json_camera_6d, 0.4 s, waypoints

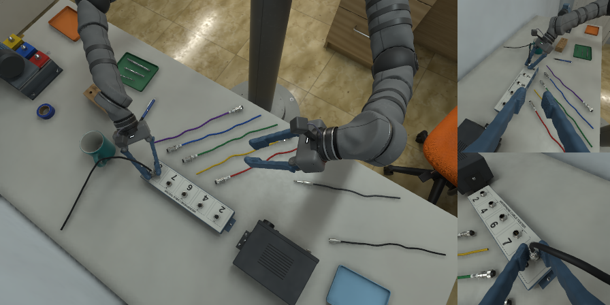R -241 63 879, 31 84 44, -92 38 -8, 17. L 60 1 640, -76 10 64, 26 -86 44, 30. Camera 897, -5 -34 -94
{"right": {"position": [-0.241, 0.063, 0.879], "rotation": [0.239, 0.376, -0.895, -0.919, 0.385, -0.083], "gripper": 0.017}, "left": {"position": [0.060, 0.001, 0.640], "rotation": [-0.594, -0.503, -0.628, 0.263, -0.859, 0.440], "gripper": 0.030}}

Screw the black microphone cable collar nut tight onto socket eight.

{"right": {"position": [-0.243, 0.064, 0.879], "rotation": [-0.211, 0.414, -0.886, -0.967, -0.219, 0.128], "gripper": 0.011}, "left": {"position": [0.060, 0.001, 0.640], "rotation": [-0.594, -0.503, -0.628, 0.263, -0.859, 0.440], "gripper": 0.030}}
